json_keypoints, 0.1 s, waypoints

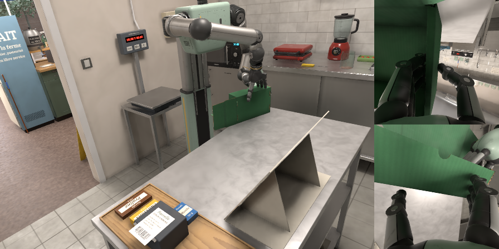R 455 23 1020, -19 18 -97, -24 95 22, 126, tips 0 -76 145, 23 74 146, 0 74 146, -23 74 146. L 438 141 945, 93 -27 -24, 28 96 0, 6, tips 0 10 144, 23 -15 147, 0 -14 147, -23 -13 146. Base. Camera 1394 -991 1516, -78 45 -44, 55 83 -11
{"right": {"points": [477.2, 1.3, 1136.0, 472.1, -46.1, 1003.9, 437.4, 92.1, 1036.5], "thumb": [0.0, -75.7, 145.1], "index": [23.0, 74.0, 146.5], "middle": [0.0, 74.1, 146.1], "ring": [-23.0, 74.4, 146.2]}, "left": {"points": [325.7, 173.8, 974.3, 441.2, 153.6, 945.4, 433.9, 128.7, 945.4], "thumb": [0.0, 10.0, 144.0], "index": [23.0, -14.6, 147.2], "middle": [0.0, -13.7, 146.8], "ring": [-23.0, -13.1, 145.9]}, "base": [0.0, 0.0, 0.000]}

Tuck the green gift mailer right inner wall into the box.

{"right": {"points": [475.4, 5.1, 1128.5, 470.5, -48.7, 998.9, 435.6, 90.9, 1024.5], "thumb": [0.0, -75.3, 145.1], "index": [23.0, 73.1, 146.9], "middle": [0.0, 73.4, 146.0], "ring": [-23.0, 56.3, 151.6]}, "left": {"points": [334.2, 199.2, 973.7, 441.1, 152.2, 944.6, 431.6, 134.6, 944.7], "thumb": [0.0, 8.0, 143.2], "index": [23.0, -12.0, 146.0], "middle": [0.0, -11.6, 146.1], "ring": [-23.0, -12.1, 144.9]}, "base": [0.0, 0.1, 0.000]}
